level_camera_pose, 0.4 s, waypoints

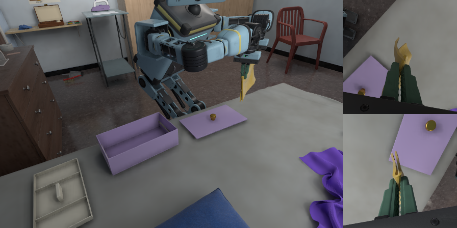R 336 397 920, -1 100 -1, -87 0 50, 5. L 449 390 1116, -1 100 0, 86 1 -50, 5. Base. Camera 1220, -3 55 84, 100 6 0
R584599480499600499413500550005 L612598529499600500586501450005 B500500500

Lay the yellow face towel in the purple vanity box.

R584599480499600499413500550000 L612597529499600500587501450000 B486450464
